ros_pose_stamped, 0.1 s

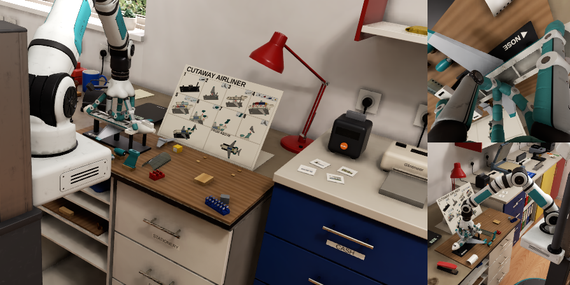R 553 305 97, 1 0 -100, 100 10 1, 0, tips 0 -7 138, 107 -35 135, 6 4 138, -6 4 138, -110 -36 132. Base. Camera -449 -786 661, 77 51 -39, 60 -79 13
pose: {position: {x: 0.5528, y: 0.3045, z: 0.0966}, orientation: {x: 0.673, y: 0.740, z: 0.005, w: 0.002}}
gripper: {position: 0.0000}
thumb: {thumb_x: 0.0000, thumb_y: -0.0065, thumb_z: 0.1375}
index: {index_x: 0.1067, index_y: -0.0348, index_z: 0.1348}
middle: {middle_x: 0.0057, middle_y: 0.0040, middle_z: 0.1377}
ring: {ring_x: -0.0061, ring_y: 0.0037, ring_z: 0.1377}
little: {little_x: -0.1100, little_y: -0.0362, little_z: 0.1317}
base: {forward: 0.0000, left: 0.0000, turn_left: 0.000}

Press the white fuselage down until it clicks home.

pose: {position: {x: 0.5499, y: 0.3027, z: 0.0990}, orientation: {x: 0.673, y: 0.740, z: 0.002, w: -0.001}}
gripper: {position: 0.0065}
thumb: {thumb_x: 0.0000, thumb_y: -0.0175, thumb_z: 0.1425}
index: {index_x: 0.1107, index_y: -0.0358, index_z: 0.1308}
middle: {middle_x: 0.0107, middle_y: 0.0150, middle_z: 0.1427}
ring: {ring_x: -0.0101, ring_y: 0.0147, ring_z: 0.1427}
little: {little_x: -0.1110, little_y: -0.0362, little_z: 0.1317}
base: {forward: -0.0001, left: -0.0002, turn_left: 0.000}
